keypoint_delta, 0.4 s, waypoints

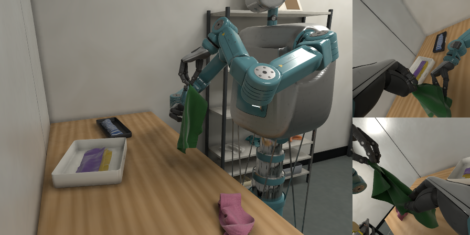R 48 317 1060, 66 16 -73, -74 0 -67, 0, tips 15 40 125, 22 50 125, 4 49 125. L 50 165 1024, -10 99 2, 97 10 -24, 0, tips 13 -43 123, 24 -53 125, 5 -54 125. Base. Camera 532, -1 29 96, 100 2 0

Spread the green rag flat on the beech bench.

R485482504492528499491527499t503529487i497481491m501492495 L489502481503500500505500504t504477490i496514493m500508496 B500500500
